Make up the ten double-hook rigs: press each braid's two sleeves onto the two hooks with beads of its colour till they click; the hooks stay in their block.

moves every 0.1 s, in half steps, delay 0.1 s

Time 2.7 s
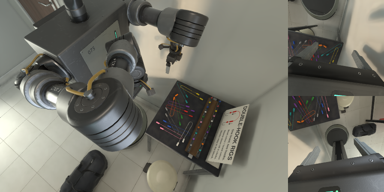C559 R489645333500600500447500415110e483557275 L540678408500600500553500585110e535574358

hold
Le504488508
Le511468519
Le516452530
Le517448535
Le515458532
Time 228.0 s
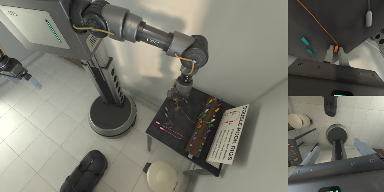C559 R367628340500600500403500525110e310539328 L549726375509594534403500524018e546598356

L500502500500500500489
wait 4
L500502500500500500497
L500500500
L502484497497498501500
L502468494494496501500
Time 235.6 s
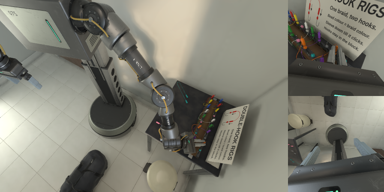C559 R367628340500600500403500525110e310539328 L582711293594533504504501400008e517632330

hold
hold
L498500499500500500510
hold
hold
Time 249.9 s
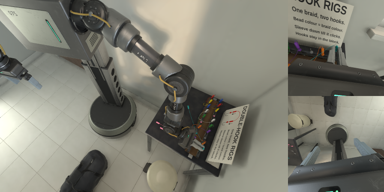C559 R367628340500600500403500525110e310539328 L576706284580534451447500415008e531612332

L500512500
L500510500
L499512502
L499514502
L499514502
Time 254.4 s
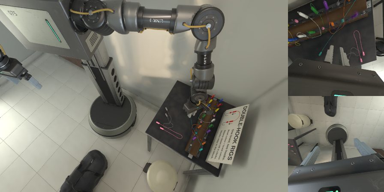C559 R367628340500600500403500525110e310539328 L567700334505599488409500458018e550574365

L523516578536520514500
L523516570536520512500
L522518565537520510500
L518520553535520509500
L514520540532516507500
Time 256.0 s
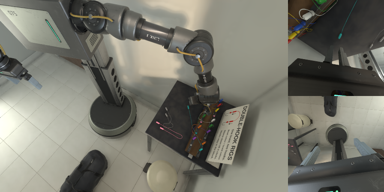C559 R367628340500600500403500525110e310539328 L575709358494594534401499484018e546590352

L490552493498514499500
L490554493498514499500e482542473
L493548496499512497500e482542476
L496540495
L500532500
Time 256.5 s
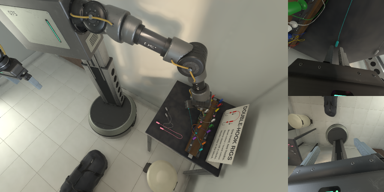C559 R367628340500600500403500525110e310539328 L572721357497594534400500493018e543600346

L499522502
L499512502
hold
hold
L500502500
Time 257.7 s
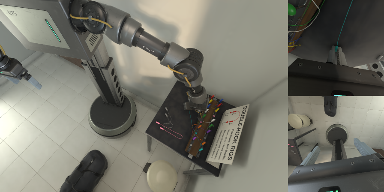C559 R367628340500600500403500525110e310539328 L572726357498594534400500494008e541605345

hold
L500502500500500500497
hold
L500492500
L499474497496500499500
L501458496488496499500
L498450492477490499500
L494450487468484498500
L492452483463482495500
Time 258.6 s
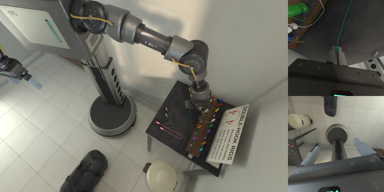C559 R367628340500600500403500525110e310539328 L572720356498596527400500492008e545596349

L492456476461480493500
L491460470461480493500
L490464467461482493500
L490466465462482492500
L491470463462482489500
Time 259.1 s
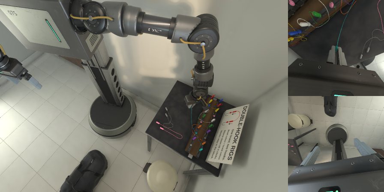C559 R367628340500600500403500525110e310539328 L570709350502600496403501476008e549580360

L492474458463482487500
L491478456463482487500
L492482454464482486500
L493486452464482486500
L494488451465482484500
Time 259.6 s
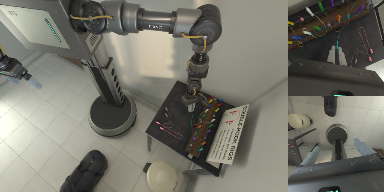C559 R367628340500600500403500525110e310539328 L568703340514593467408501462008e550576363

L496490452466482482500
L497494450464482481500
L499498451466480480500
L502500451466480480500
L504502450467482478500e485572476
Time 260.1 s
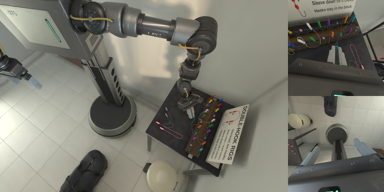C559 R367628340500600500403500525110e310539328 L567701328534577446415500448008e549585358

L509504451468482476500
L513506456469482475500
L513508456469482475500
L517510461472482474500
L519510464474482473500
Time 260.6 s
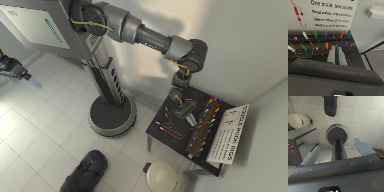C559 R367627340500600500403500525110e310539328 L570702317555553435424500435008e544603353

L522510467480486480500
L523512472487490487500
L522508478
hold
hold
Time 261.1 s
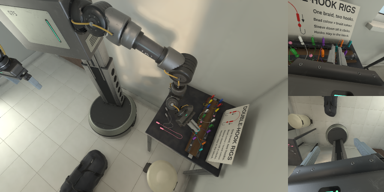C559 R367628340500600500403500525110e310539328 L575705309568535436431500427008e538616351

hold
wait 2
L500502500
L500508500
L498512499
L498512499
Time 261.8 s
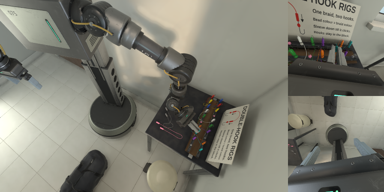C559 R367628340500600500403500525110e310539328 L575706309568535436431500427008e538616351

L499512502
L499514502
L499514502
L500512500
L499514502500500500500
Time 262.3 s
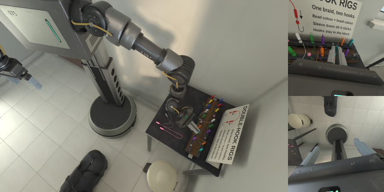C559 R367628340500600500403500525110e310539328 L575709309568534435431500427008e537619351

L498516499
L498518499
L497520498
L498520499
L497518501
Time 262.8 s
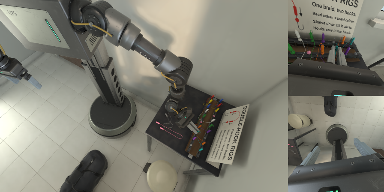C559 R367628340500600500403500525110e310539328 L575711309569533435431500427008e535622351

hold
L497516498
L497510498
L497504498
L497500498
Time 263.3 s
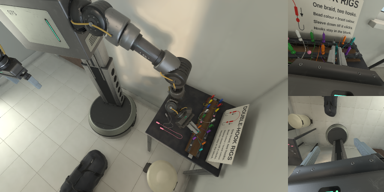C559 R367628340500600500403500525110e310539328 L575711309569532435432501427008e535623351

hold
hold
hold
L500500500500500500500
hold
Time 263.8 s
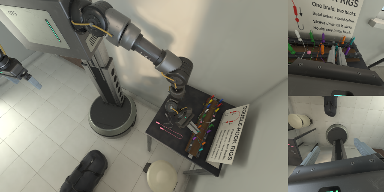C559 R367628340500600500403500525110e310539328 L575711309569534436431501427008e536621351

hold
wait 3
L500500500
hold
L500500500500500500510
hold
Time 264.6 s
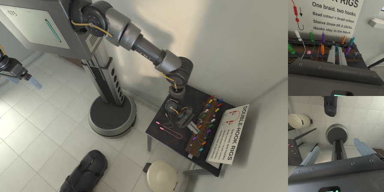C559 R367628340500600500403500525110e310539328 L575711309569534436431501427008e536621351

hold
hold
L499498502
L494496506504502505500
L486492510509504511500
L481486514517506518500
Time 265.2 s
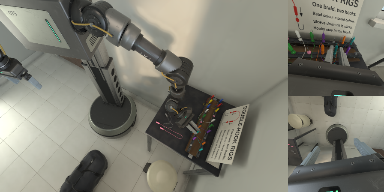C559 R367628340500600500403500525110e310539328 L575711309568535436431501427018e536621351

L479484517523506523500
L478482519526508527500
L474480521529508529500
L473480523529508529500
L472480524530508527500
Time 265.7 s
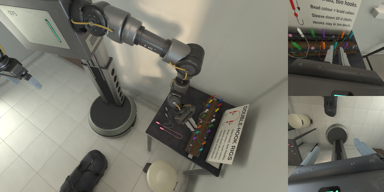C559 R367628340500600500403500525110e310539328 L570707314557557441427500431018e544603352

L471482526532510528500
L469482525532510528500
L468484527532508528500
L465486527532508528500
L466486530533508527500
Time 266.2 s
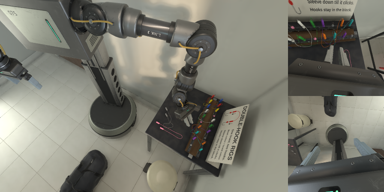C559 R367628340500600500403500525110e310539328 L563703319537581455423500437018e549583357

L465488532533508527500
L463490531534508525500
L461494530534508525500
L458496530532508524500
L460498531533508522500
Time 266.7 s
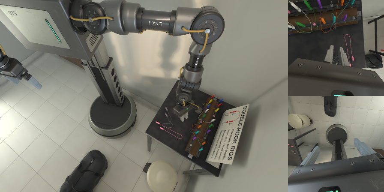C559 R367628340500600500403500525110e310539328 L554700327516596477419500442018e549573361

L460500531535508523500
L458504530535508523500
L460506528535508523500
L460508528536508522500
L463510526534508520500
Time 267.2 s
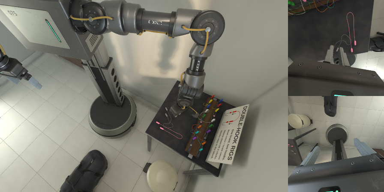C559 R367628340500600500403500525110e310539328 L544701334497600504415499448018e549575359

L463512526536508519500
L467516524536508519500
L470516521536508519500
L476516518534508518500
L481516514531508515500
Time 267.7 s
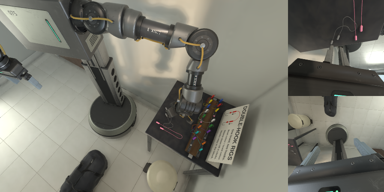C559 R367628340500600500403500525110e310539328 L536704340482593533412500453018e546587351

L484518509524506511500
L488518507516504508500
L492512504
L498506503
hold
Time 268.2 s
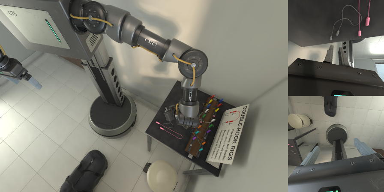C559 R367628340500600500403500525110e310539328 L533708342476584549410499457018e541599343

hold
hold
L502514501
L502532501500502500500
L501548503500506500500
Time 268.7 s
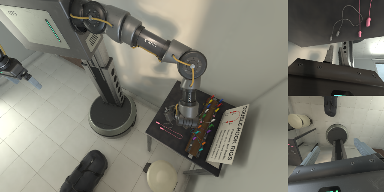C559 R367628340500600500403500525110e310539328 L533709343476584549410499457018e541599343

L502554501499508497500
L502552501499506497500
L502548501499506497500
L499540502
L500532500
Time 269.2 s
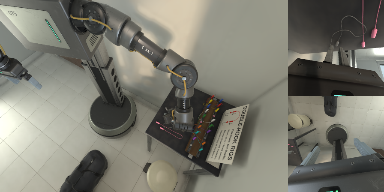C559 R367628340500600500403500525110e310539328 L533722343479584551408500462018e536610339

L500520500
L500512500
hold
L500502500
hold
hold
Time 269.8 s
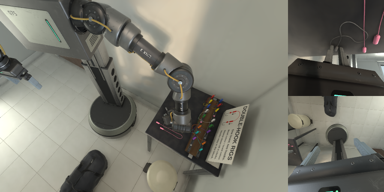C559 R367628340500600500403500525110e310539328 L533725343480584551407501462018e534614338

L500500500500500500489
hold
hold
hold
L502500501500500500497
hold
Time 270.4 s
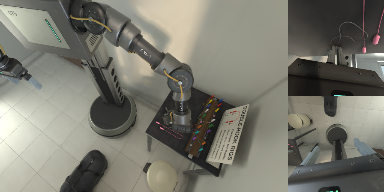C559 R367628340500600500403500525110e310539328 L533725343480584551407500462008e533614338

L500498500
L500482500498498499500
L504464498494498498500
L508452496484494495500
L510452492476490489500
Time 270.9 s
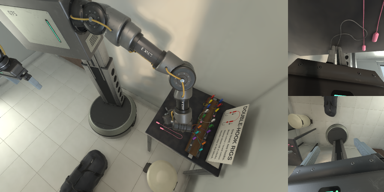C559 R367628340500600500403500525110e310539328 L534722343480585549408501461008e536610339

L516452487468486486500
L521452483465484484500
L527454477463484483500
L529460474464484481500
L534466470467484481500
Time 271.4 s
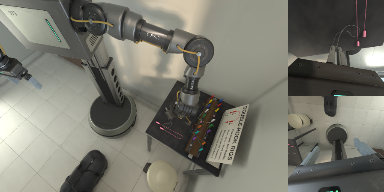C559 R367628340500600500403500525110e310539328 L538711339487596525412501452007e546589351

L538468468467484481500
L542472465468484479500
L545474465467484478500
L547478462468484476500
L550482461468486476500
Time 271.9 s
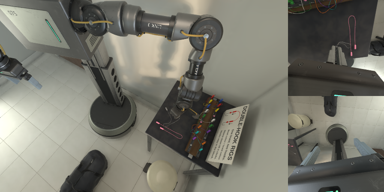C559 R367628340500600500403500525110e310539328 L547704331503600497420500440007e549576357

L551486459471486476500e504498512
L553488460472486474500
L553490456470484473500
L555496460473484472500
L554498459473484472500
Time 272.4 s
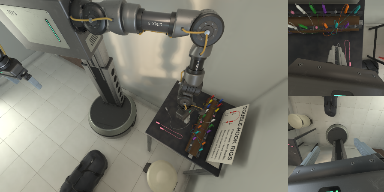C559 R367628340500600500403500525110e310539328 L560700321525593474428500431007e549575359

L554500459474484471500
L553502460474486471500
L553504460475486469500
L553506463475484469500
L550508464476484467500
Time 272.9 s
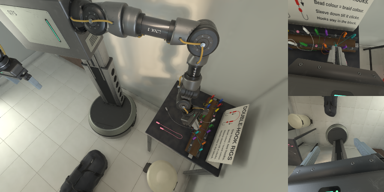C559 R367628340500600500403500525110e310539328 L573700311549577460437500422007e548583355

L546510466478486468500
L540512472483488472500
L535512475489490481500
L530510479493494488500
L520506487
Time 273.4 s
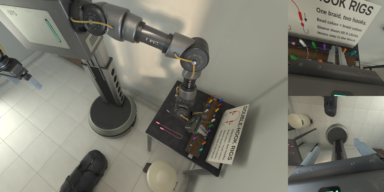C559 R367628340500600500403500525110e310539328 L584703304570557456446500416007e545597350

L508504496
hold
hold
hold
hold
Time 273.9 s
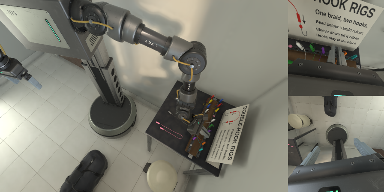C559 R367628340500600500403500525110e310539328 L586704302571555456447500415007e544600350

hold
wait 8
L500502500
L500506500
L499510502
L499512502
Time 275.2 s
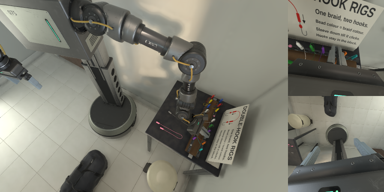C559 R367628340500600500403500525110e310539327 L587704302571555456447500415007e544600349

L499514502
L500514500
L500512500
L500510500
L497512501
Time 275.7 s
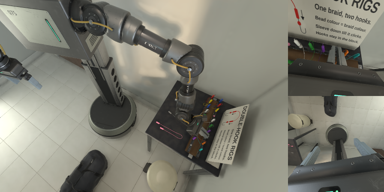C559 R367628340500600500403500525110e310539328 L587707302571555456447500415007e542603349

L498512499
L498514499
L500516500
L498518499
L498520499
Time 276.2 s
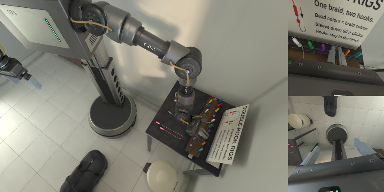C559 R367627340500600500403500525110e310539327 L587709302572554456447500415007e541606348

L498522499
L498520499
hold
L496516499
L497510498
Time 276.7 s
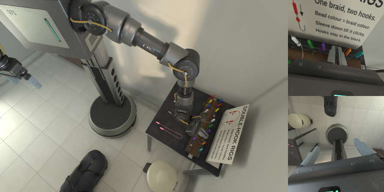C559 R367628340500600500403500525110e310539327 L587711302572553456448500415007e540608348

L497506498
L497500498
L497500498
hold
hold
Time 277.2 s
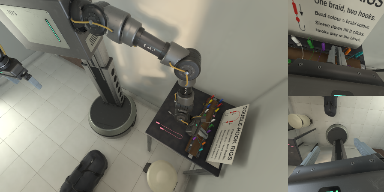C559 R367628340500600500403500525110e310539327 L587711302572554456447500415007e541607348

L498502499501500503511
hold
hold
hold
L497496501
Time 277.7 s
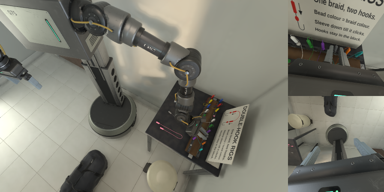C559 R367628340500600500403500525110e310539328 L586711302571555456447500415018e541607348

L488486507504502505500
L480478513507504512500
L470470521514506522500
L461468527519506529500
L452464533521508533500
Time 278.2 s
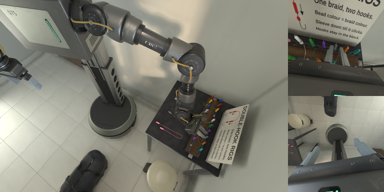C559 R367628340500600500403500525110e310539328 L583708304566562457446500416018e544599350

L447468540523508534500
L444472545525508535500
L442478548526508537500
L440484551526508537500
L436488556526508537500
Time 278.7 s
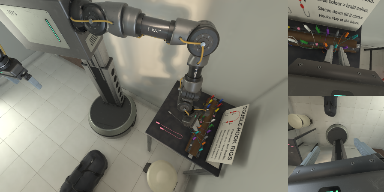C559 R367628340500600500403500525110e310539328 L571700313543584468440500420018e548580356

L438494562527508535500
L436498563527508535500
L438504565530508534500
L440508566530508534500
L443512565530508534500
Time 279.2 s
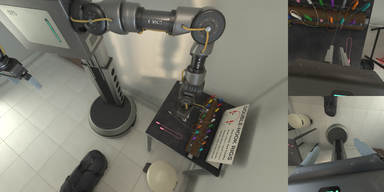C559 R367628340500600500403500525110e310539328 L556699328516598486435499424018e549572359

L445516565528508533500
L451520559530508532500
L456524555530506532500
L464524543529506529500
L474524536526506527500
